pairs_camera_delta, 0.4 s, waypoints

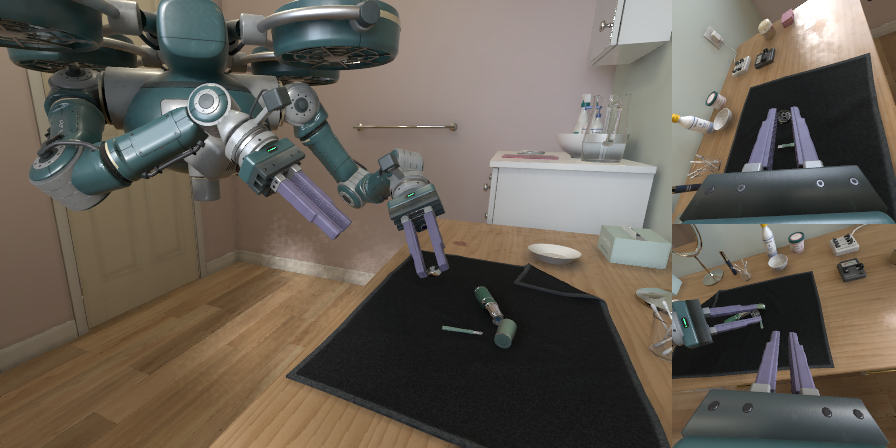R 1 1 466, 72 68 -11, -54 46 -70, 13. L 135 57 507, 4 72 -69, -87 37 34, 20. Camera 291, 0 -97 -25

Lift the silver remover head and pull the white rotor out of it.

R: position x=+8 y=+8 z=-2 rotation rx=-0.1 ry=+0.7 rz=+0.2 | L: position x=-49 y=-13 z=-23 rotation rx=+1.1 ry=+16.0 rz=-10.2 grip=-5
